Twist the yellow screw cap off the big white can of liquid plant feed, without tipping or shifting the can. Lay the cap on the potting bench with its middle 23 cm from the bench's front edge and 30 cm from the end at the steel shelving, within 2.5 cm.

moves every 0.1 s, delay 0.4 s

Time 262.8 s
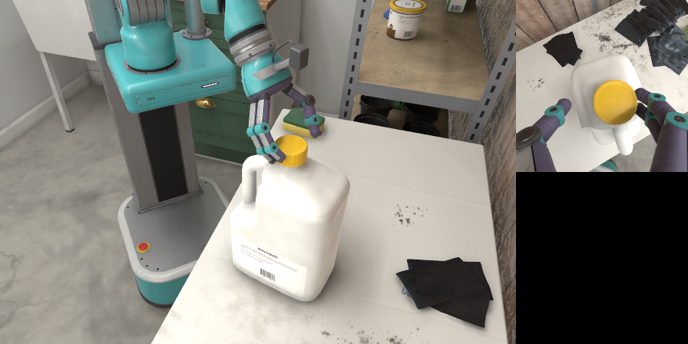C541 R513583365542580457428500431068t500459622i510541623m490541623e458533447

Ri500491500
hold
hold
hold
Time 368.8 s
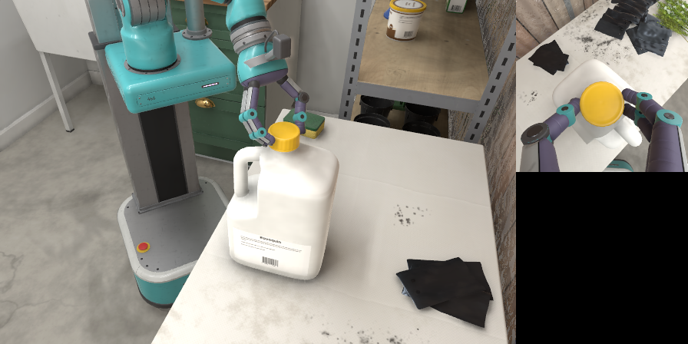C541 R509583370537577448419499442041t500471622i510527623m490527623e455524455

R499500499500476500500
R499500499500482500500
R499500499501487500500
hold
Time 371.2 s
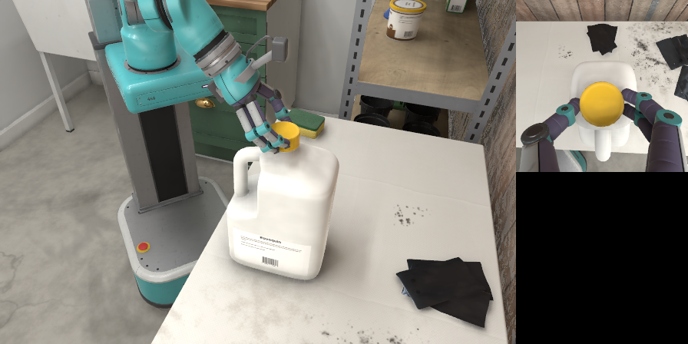C541 R509583370562577483473500404041t500471622i510527623m490527623e451537441

hold
hold
hold
hold
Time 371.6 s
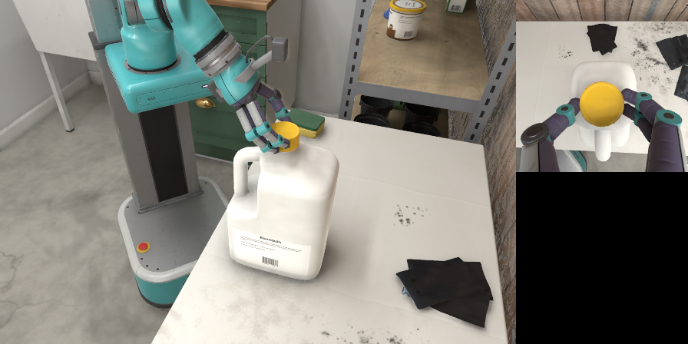C541 R509583370562577483473500404041t500471622i510527623m490527623e451537441

hold
hold
hold
hold
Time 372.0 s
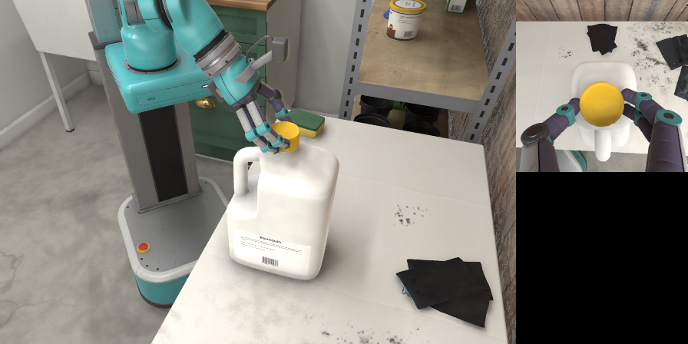C541 R509583370562577483473500404041t500471622i510527623m490527623e451537441

Rt500506499i500496499m500495499
Rt500501500i500499500m500499500
Rt500498500i500501500m500501500
R500500500500502500500t500497500i500503500m500503500
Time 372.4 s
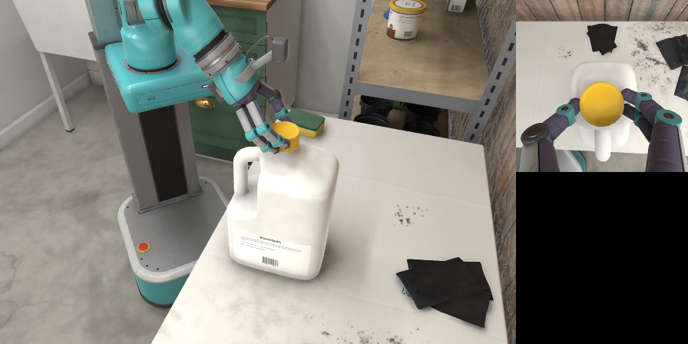C541 R509583370562577483473500404041t500471622i510527623m490527623e451537441

R500500501500508500500t500497500i500504500m500504500
R500499502499516500500t500494500i500507500m500506500
R501499503500529500500t500496500
R501500503500541501500m500504500
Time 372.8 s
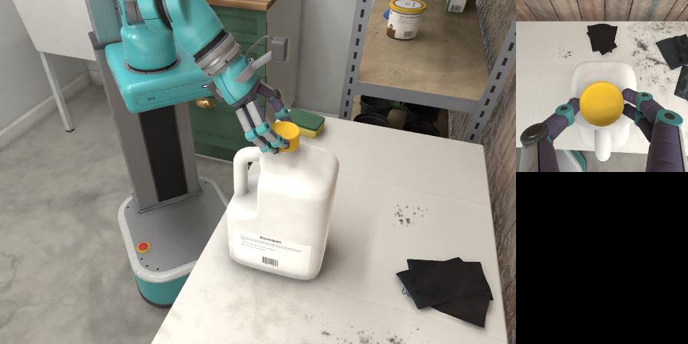C541 R508583370562577483473500404044t500470622i510528623m490528623e451537441

R502500503500543500500
R503499503499540500500
R504500502500539500500
R505500501500540500500
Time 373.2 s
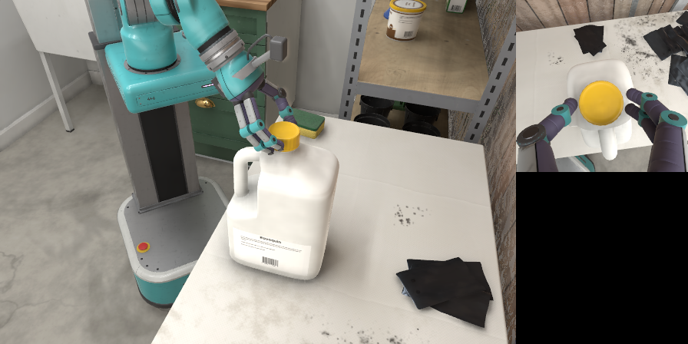C541 R508583370556577469452500412054t500465622i510534623m490533623e452530447

R504499500499541500500
R502499499499539500500
R501499499499534500500
R501500499500525500500
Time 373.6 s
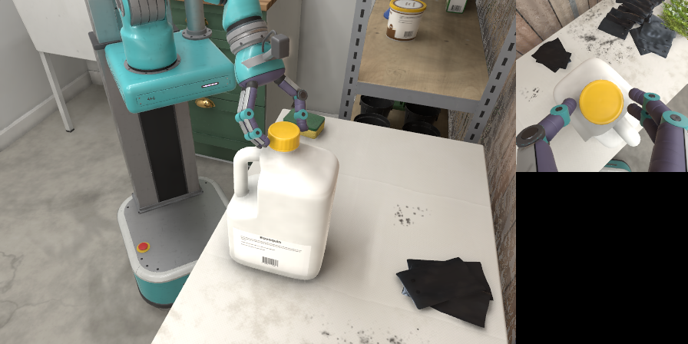C541 R509583371526577442409500459056t500464622i510535623m490535623e460525457

R501500500500516500500
R500500500500508501500
R500500500
R500500500500500500500
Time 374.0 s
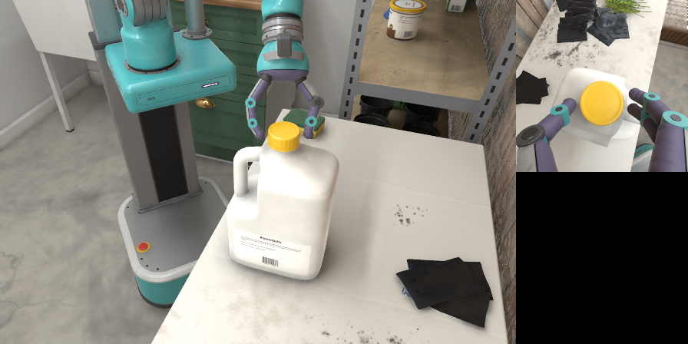C541 R509583371498577436400500504056t500464622i510535623m490535623e468531456

hold
hold
hold
hold
